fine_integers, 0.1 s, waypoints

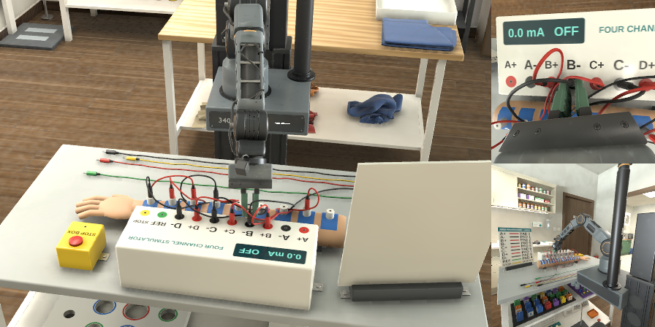R 701 76 146, 56 5 -83, 10 -99 1, 11. Base. Camera 1871 183 1035, -83 -8 -54, -10 99 0
70086,7554,14568,-29794,-1560,-9162,1068,0,0,0

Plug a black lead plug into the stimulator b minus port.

70062,7547,13498,-29673,-1529,-9311,40,14,0,2
